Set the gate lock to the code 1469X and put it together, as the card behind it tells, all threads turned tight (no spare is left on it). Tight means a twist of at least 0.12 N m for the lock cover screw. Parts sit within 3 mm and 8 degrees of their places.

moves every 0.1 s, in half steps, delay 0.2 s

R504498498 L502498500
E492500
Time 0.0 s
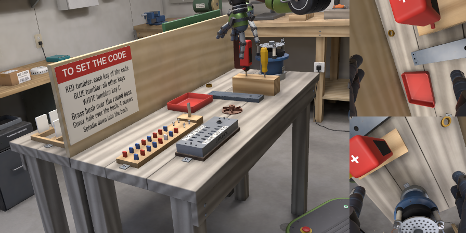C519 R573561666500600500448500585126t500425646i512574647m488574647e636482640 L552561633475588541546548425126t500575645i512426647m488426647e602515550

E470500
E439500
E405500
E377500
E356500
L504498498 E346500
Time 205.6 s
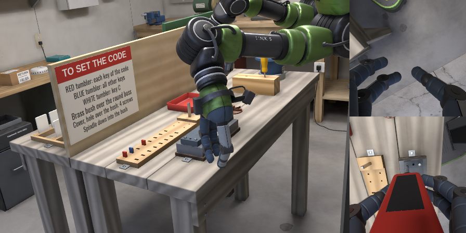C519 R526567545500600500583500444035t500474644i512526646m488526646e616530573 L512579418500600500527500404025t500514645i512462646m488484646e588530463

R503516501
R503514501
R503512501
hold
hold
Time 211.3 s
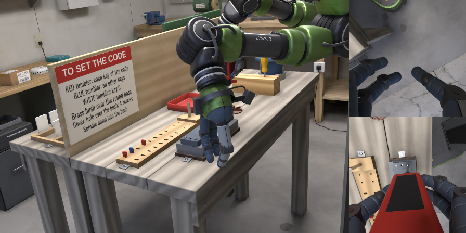C519 R534566540501600500582500443035t500474644i512526646m488526646e618529577 L512579418500600500527500404025t500514645i512462646m488484646e588530463

R502518499
R503514501
R503512501
R503512501
hold
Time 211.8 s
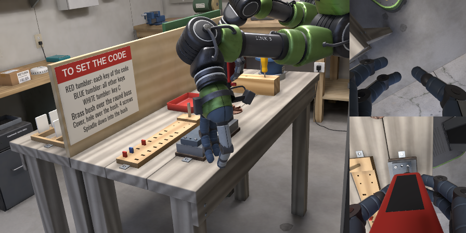C519 R534568540501600500582500443035t500474644i512526646m488526646e618529577 L512579418500600500527500404025t500514645i512462646m488484646e588530463

hold
hold
hold
hold
R501512502
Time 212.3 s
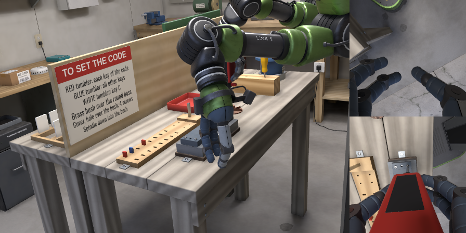C519 R534568540500600500583500444035t500474644i512526646m488526646e618529577 L512579418500600500527500404025t500514645i512462646m488484646e588530463

hold
hold
hold
hold
hold
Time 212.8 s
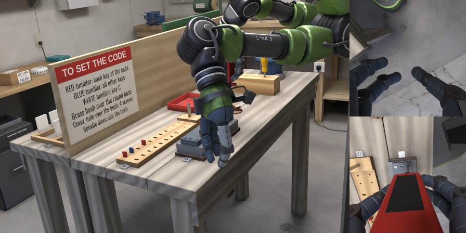C519 R534569540501600500583500444035t500474644i512526646m488526646e618529577 L512579418500600500527500404025t500514645i512462646m488484646e588530463

hold
R503510501
hold
hold
R503512501
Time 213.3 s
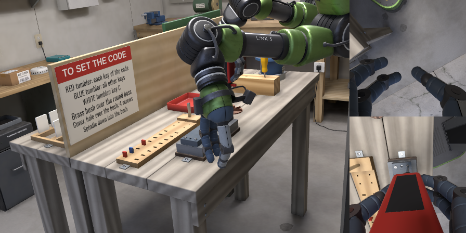C519 R534569540501600500583500443035t500474644i512526646m488526646e618529577 L512579418500600500527500404025t500514645i512462646m488484646e588530463

hold
hold
hold
hold
hold
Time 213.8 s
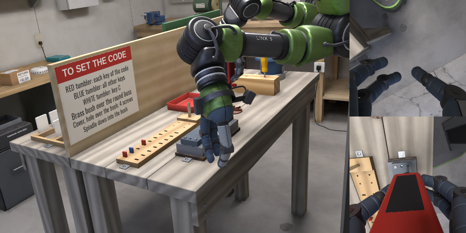C519 R534569540500600500583500444035t500474644i512526646m488526646e618529577 L512579418500600500527500404025t500514645i512462646m488484646e588530463

hold
hold
R501512502
hold
hold
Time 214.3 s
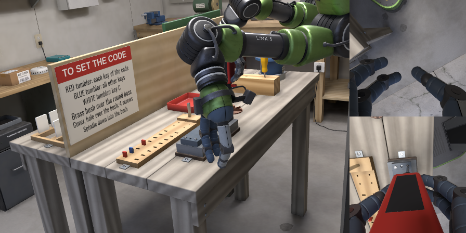C519 R534569540500600500583500444035t500474644i512526646m488526646e618529577 L512579418500600500527500404025t500514645i512462646m488484646e588530463

hold
hold
hold
hold
hold
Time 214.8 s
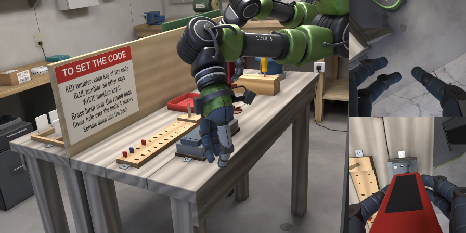C519 R534569540501600500583500445035t500474644i512525646m488526646e618529577 L512579418500600500527500404025t500514645i512462646m488484646e588530463

hold
hold
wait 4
R503504501500496500500
R503496501500490500500
R503486501500488500500
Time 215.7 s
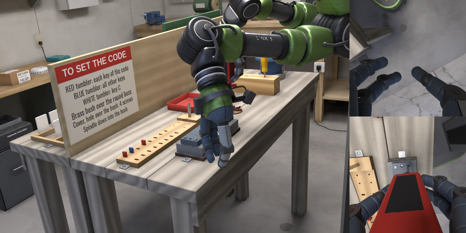C519 R534569540501600500583500444035t500474644i512525646m488526646e618529577 L512579418500600500527500404025t500514645i512462646m488484646e588530463

R503478501
R503478501
R503482501
hold
hold
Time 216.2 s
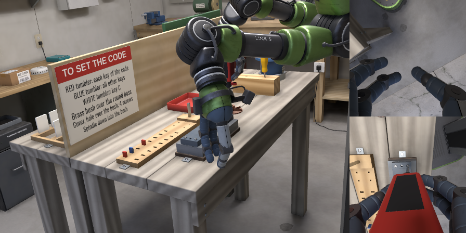C519 R534567540501600500586500449035t500474644i512526646m488526646e619529578 L512579418500600500527500404025t500514645i512462646m488484646e588530463

hold
hold
R502490508500504500500
R502480520501510502500
R506474547501524502500
R509472576501538502500
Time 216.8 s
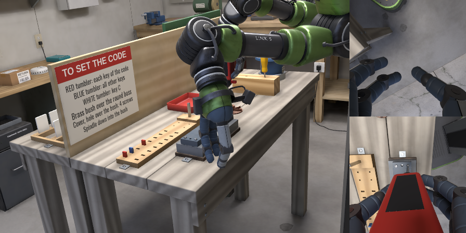C519 R534565542500600501585500447035t500474644i512526646m488526646e619529578 L512579418500600500527500404025t500514645i512462646m488484646e588530463

R509470610500554500500
R511468636500566500500
R510464655500574500500
R511462664501578502500
R512462668502578499500
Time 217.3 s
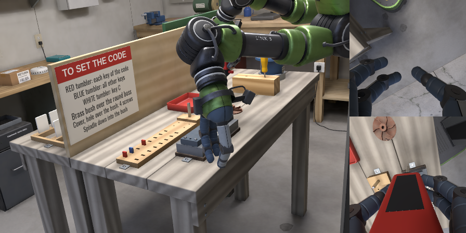C519 R535559564500600500559499419035t500474644i512526646m488526646e625528574 L512579418500600500527500404025t500514645i512462646m488484646e588530463

R516466670502576499500
R523474671502574499500
R532484670502572499500
R543496669503570498500
R555502666503568498500
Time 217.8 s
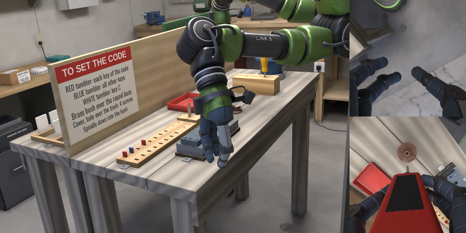C519 R539555596500600499513499401035t500474644i512526646m488526646e621529562 L512579418500600500527500404025t500514645i512462646m488484646e588530463

R569506661504564500500
R579506655504562500500
R589502649504560500500
R597498643503558501500
R598494633503554501500
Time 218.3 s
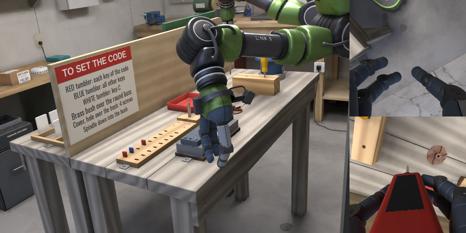C519 R553556626500600499471499404035t500474644i512526646m488526646e611530558 L512579418500600500527500404025t500514645i512462646m488484646e588530463

R592494618502548499500
R576502593502540499500
R557512569502530499500
R534526540
R518534520
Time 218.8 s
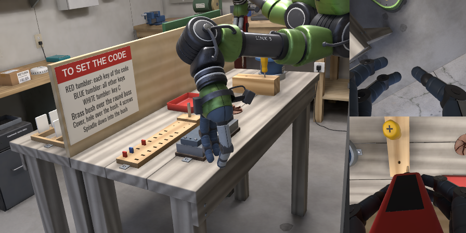C519 R567556645500600499447499415035t500474644i512526646m488526646e603531563 L512579418500600500527500404025t500514645i512462646m488484646e588530463

R508528507
hold
hold
R502500499500500500500
hold
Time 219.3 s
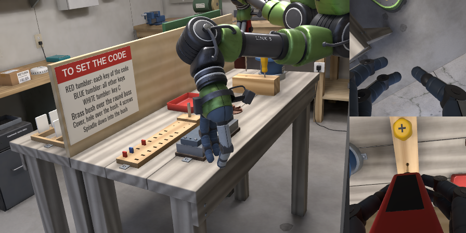C519 R569561648500600500444500417035t500474644i512526646m488526646e603531563 L512579418500600500527500404025t500514645i512462646m488484646e588530463

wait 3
R501496497
hold
hold
R502506499
R502516499
R502524499
R502528499
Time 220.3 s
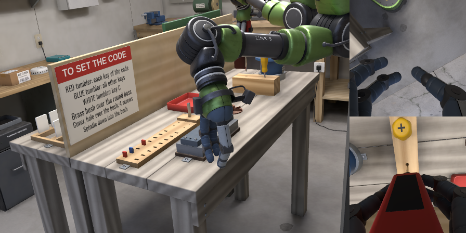C519 R569562648500600500444500417035t500474644i512526646m488526646e603531563 L512579418500600500527500404025t500514645i512462646m488484646e588530463

R503528498
R503532498
R502538499
R502548499
R502556499
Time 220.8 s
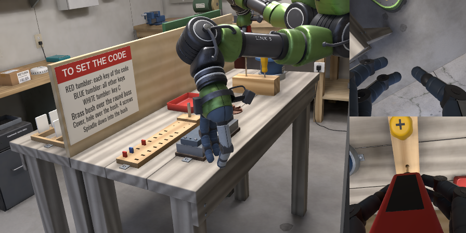C519 R569569648500600500444500417035t500474644i512526646m488526646e604531561 L512579418500600500527500404025t500514645i512462646m488484646e588530463

R502558499
R502554499
R502546499
R503532498
hold
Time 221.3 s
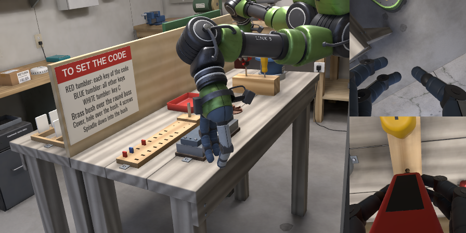C519 R569579648500600500444500417035t500474644i512526646m488526646e604531560 L512579418500600500527500404025t500514645i512462646m488484646e588530463

R502504499
hold
hold
Rt500533485i500472489m500472489
R502496499t500512497i500490498m500490498
R502494499t500499500i500501500m500501500
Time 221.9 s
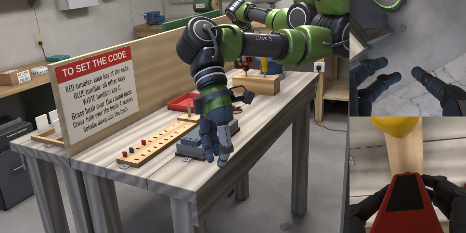C519 R569582648500600500444500417036t500473645i512526646m488526646e604531560 L512579418500600500527500404025t500514645i512462646m488484646e588530463

R502492499t500498500i500502500m500502500
R502488499t500498500i500503500m500503500
R502484499t500497500i500503500m500504500
R502478499t500487500i500512500m500512500
R502474499t500480500i500519500m500519500
R502468499
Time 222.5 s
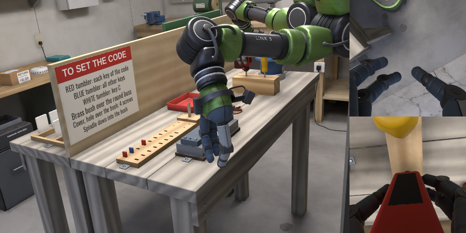C519 R569579648500600500444500417054t500464645i512535646m488535647e604531560 L512579418500600500527500404025t500514645i512462646m488484646e588530463

R502466499t500490500i500511500
R502474499
Rt500499501m500502500
hold
hold
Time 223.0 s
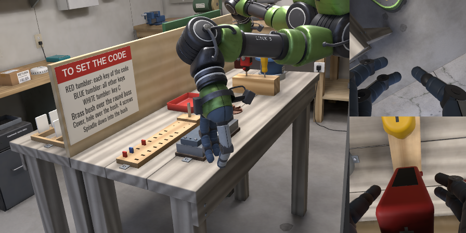C519 R569575648500600500444500417081t500450645i512548646m488548646e604531561 L512579418500600500527500404025t500514645i512462646m488484646e588530463

R502498499
hold
R502494499 L502500503
R502476499 L497498523500506500500
R502452499 L489498550500514500500
R502416499 L481496591500526500500
R502388499 L474498625500536500500
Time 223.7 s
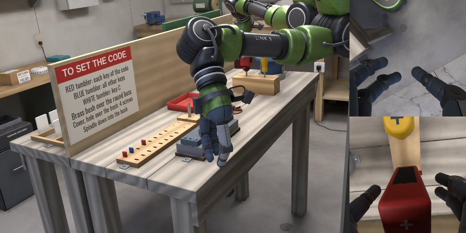C519 R569572648500600500444500417081t500450646i512549646m488549647e604531561 L511579421500600500525500403025t500514645i512462646m488484646e589530462

R500378500 L471500652500544500500
R493384499500498500500 L471502668500548500500
R476414498500494500500 L475506678503550501500
R450446494500488500500 L478508680503552501500
R420484485501478502500 L481510681504554500500
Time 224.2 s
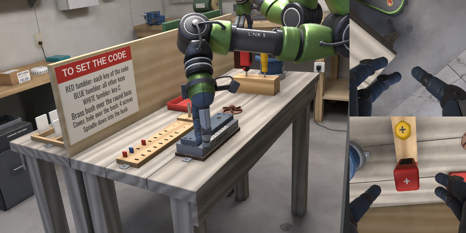C519 R567550648500600500445500417081t500450646i512549646m488549647e600531567 L506579452500600498495498400025t500514645i512462646m488483646e592530456

R395512477501468502500 L482512683504554500500
R384534467501464502500 L485512684504552500500
R387546459500466500500 L485512684504552500500
R410548455498470501500 L487510684504552500500
R439542457498474501500 L489510683504552500500
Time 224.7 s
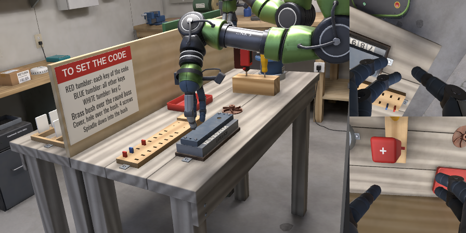C519 R547554643500600501463501407081t500450646i512549646m488549647e597531570 L502581486500600499461499408025t500514645i512462646m488483646e582531454

R469528469498482501500 L492510684503552501500
R487514482 L495510685503554501500
L495510685503556501500
L497510686503558501500
L500510686503560501500
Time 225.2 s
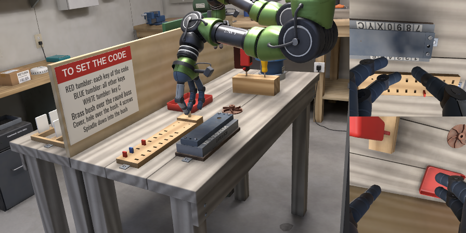C519 R541558639500600500472500404081t500450646i512549646m488549647e598531568 L501584522500600500431500427025t500514645i512462646m488483646e569531466

L503508683500560500500
L505512674500560500500
L506518660502556499500
L507532625502544499500
L505546585502530499500
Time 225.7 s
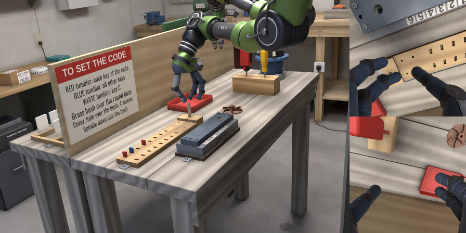C519 R541558639500600500472500404081t500450646i512549646m488549647e598531568 L501586553500600499410499456025t500514645i512462646m488484646e560526486

L503556546
L500558521503508501500
L500544504
hold
hold
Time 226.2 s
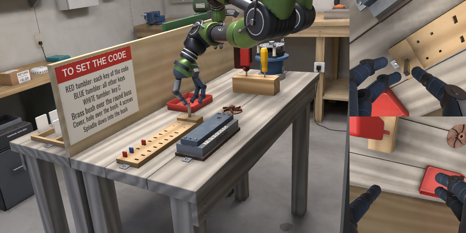C519 R541558639500600500472500404081t500450646i512549646m488549647e598531568 L502596564500600499405500468025t500514645i512462646m488484646e557522494

hold
hold
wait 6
Lt500495500m500508497
hold
Lm500508497
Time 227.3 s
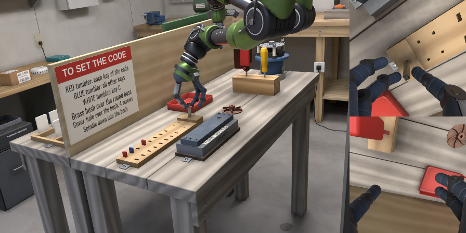C519 R541558639500600500472500404081t500450646i512549646m488549647e598531568 L502597564500600500405500468024t500514645i512462646m488484646e557522494

Lm500507497
Lt500498500m500508497
Lt500497499m500507497
Lt500495499
Lt500493498
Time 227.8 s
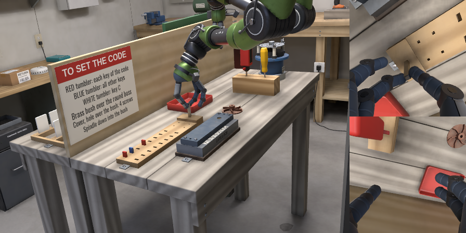C519 R541558639500600500472500404081t500450646i512549646m488549647e598531568 L502597564500600500405500468017t500511646i512462646m488492643e557522494

Lt500492497
Lt500492497
hold
hold
L501476497
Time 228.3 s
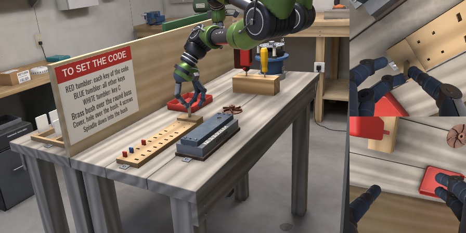C519 R541558639500600500472500404081t500450646i512549646m488549647e598531568 L502597564500600500405500468015t500508646i512462646m488491643e557522494

L502452496
L502420496
L507404492
L518410478
L534430458
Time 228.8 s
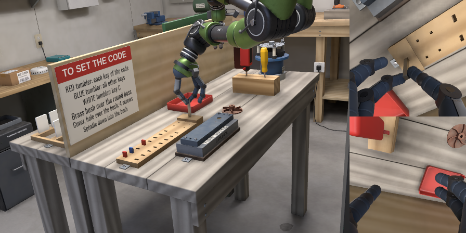C519 R541558639500600500472500404081t500450646i512549646m488549647e598531568 L502588564500600500405500468015t500508646i512462646m488491643e558523492

L554456433
L571478411
L583490395
L589496390
L583498395
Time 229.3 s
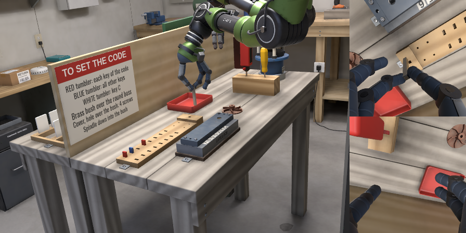C519 R541558639500600500472500404081t500450646i512549646m488549647e598531568 L511579552500600500405500468015t500508646i512462646m488491643e566528479

L574502407
L554512430
L536520454
L520520475
hold
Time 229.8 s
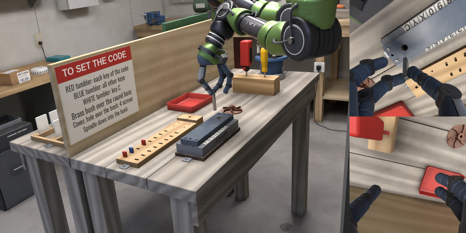C519 R541558638500600500472500404081t500450646i512549646m488549647e598531568 L524580536499600500405500468015t500508646i512462646m488491643e574531461

hold
hold
hold
hold
L502504499
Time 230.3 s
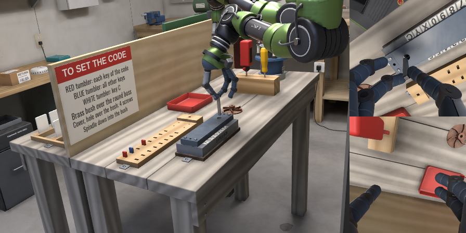C519 R541558639500600500472500404081t500450646i512549646m488549647e598531568 L525582534500600500405500468015t500508646i512462646m488491643e575531459

L502508499
L502512499
L502514496
L502516496
L502516496
L502516499
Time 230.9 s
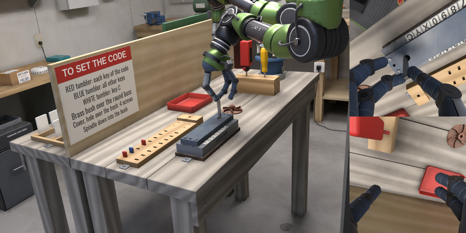C519 R541558639500600500472500404081t500450646i512549646m488549647e598531568 L525584534500600500405500468015t500508646i512462646m488491643e575531459

L502514499
L502514499
L501514497
L501516497
L501516497
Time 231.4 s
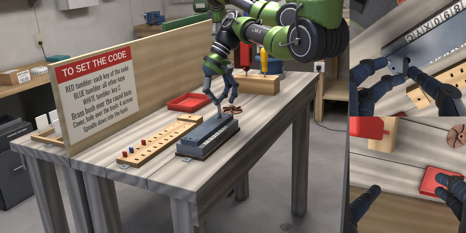C519 R541558639500600500472500404081t500450646i512549646m488549647e598531568 L525587534500600500405500468015t500508646i512462646m488491643e575531459

L502498499
hold
hold
L502494499
hold
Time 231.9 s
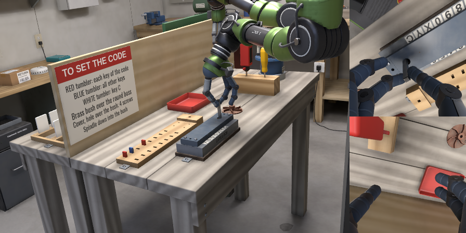C519 R541558639500600500472500404081t500450646i512549646m488549647e598531568 L525588534500600500405500468014t500508645i512462646m488491643e575531459

hold
L502500496
L501504497
L501510497
L501514497
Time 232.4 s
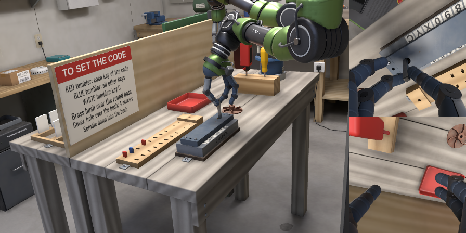C519 R541558639500600500472500404081t500450646i512549646m488549647e598531568 L525588534500600500405500468014t500508645i512462646m488491643e575531459

L502514499
L502498499
Lt500502500
Lt500503500
Lt500503500
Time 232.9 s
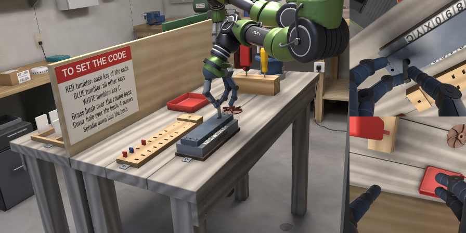C519 R541558639500600500472500404081t500450646i512549646m488549647e598531568 L525589534500600500405500468015t500508646i512462646m488491643e575531459

Lt500500499
Lt500497498
Lt500493498
L502492496
L502482496
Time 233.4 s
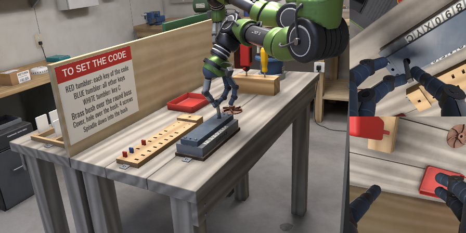C519 R541558639500600500472500404081t500450646i512549646m488549647e598531568 L525588534500600500405500468017t500512645i512462646m488494642e575531459

L502480496t500498500
Lt500497500
Lt500496499
Lt500494498
Lt500493497
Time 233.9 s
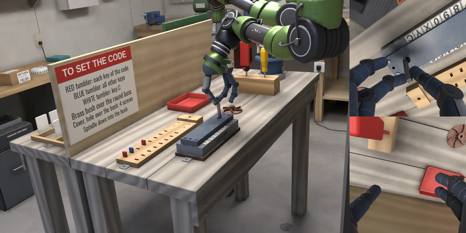C519 R541558639500600500472500404081t500450646i512549646m488549647e598531568 L525586534500600500405500468016t500511646i512462646m488493642e575531459

Lt500492496
hold
L500502500
L499506503
L498510505
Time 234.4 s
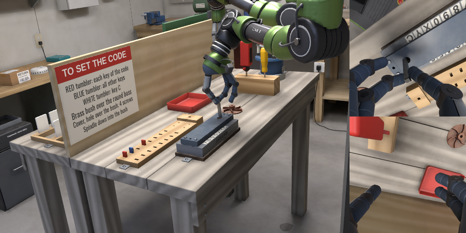C519 R541558639500600500472500404081t500450646i512549646m488549647e598531568 L525586534500600500405500468015t500508645i512462646m488492643e575531459

L499514503
L501514502
L502514499
L502514499
L502514499
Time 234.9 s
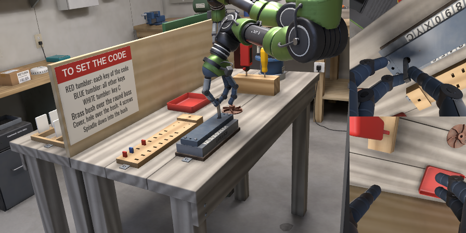C519 R541558639500600500472500404081t500450646i512549646m488549647e598531568 L525588534500600500405500468015t500508645i512462646m488492643e575531460

L501498497
Lt500502501
Lt500503502
Lt500503502
L502498499
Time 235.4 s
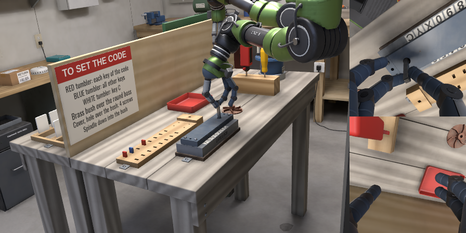C519 R541558639500600500472500404081t500450646i512549646m488549647e598531568 L525589534500600500405500468017t500511646i512462646m488492643e575531460

Lt500497499
Lt500493497
L502502499
L502508499
L502512499t500496498
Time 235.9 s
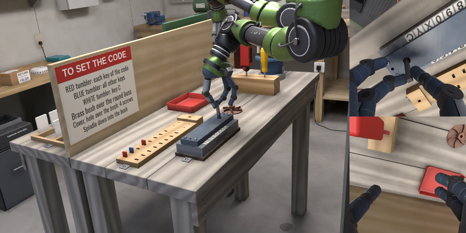C519 R541558639500600500472500404081t500450646i512549646m488549647e598531568 L525589534500600500405500468016t500511646i512462646m488494642e575531460

L501514497t500495497
L501514497t500494496
L502516496t500492496
L503496498t500492497
Lt500494499
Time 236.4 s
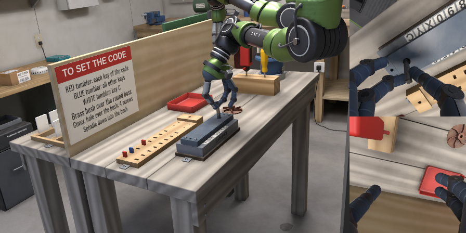C519 R541558638500600500472500404081t500450646i512549646m488549647e598531568 L525591535500600500405500468015t500509644i512462646m488493642e575531460

hold
hold
hold
L501498497
L501494497
L501484497
